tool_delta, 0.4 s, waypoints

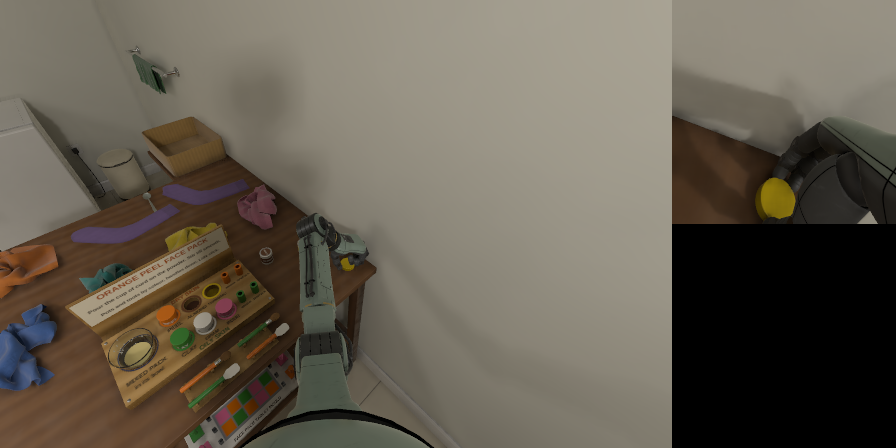R 41 795 632, 1 100 -1, 91 0 41, 40, tips 19 25 148, 31 84 150, 8 83 149, -13 48 76. Base. Head 0 44. Camera 814, 0 70 72, 100 0 0

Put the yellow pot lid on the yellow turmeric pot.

R509491461500500496485t503521496i498488498m500492498r500501495 B500500500
